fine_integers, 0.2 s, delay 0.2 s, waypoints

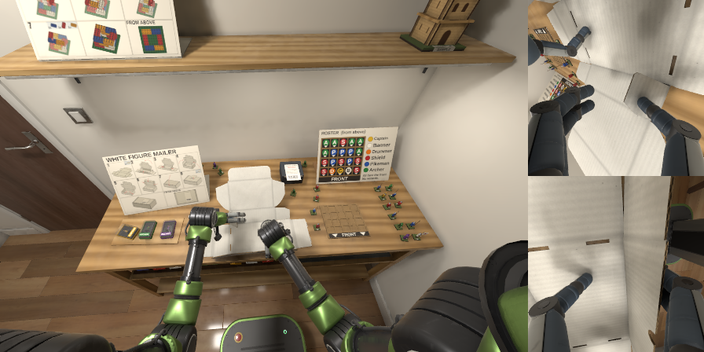R 435 -60 24, -11 0 -99, -99 0 11, 63, tips 0 -42 146, 12 38 147, -12 38 146. L 547 73 89, 32 -66 -68, 28 75 -60, 60, tips 0 39 146, 12 -38 147, -12 -38 147. Base. Head -5 50. Camera 105 -7 895, 64 -6 -76, -10 -100 0
43484,-5976,2386,21641,-21710,-1185,6300,0,-4208,14551,1152,3819,14657,-1151,3785,14640,54661,7291,8948,2129,25431,-9669,6004,0,3920,14568,1151,-3820,14691,-1152,-3767,14668,0,0,0,-956,8692

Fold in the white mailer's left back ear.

43421,-6087,1368,21488,-21557,-1468,7191,0,-5163,14649,1151,3797,14653,-1151,3767,14758,56407,4748,7003,2145,25450,-9717,5854,0,3759,14563,1151,-3750,14686,-1151,-3803,14672,33,-5,-2,-956,8692
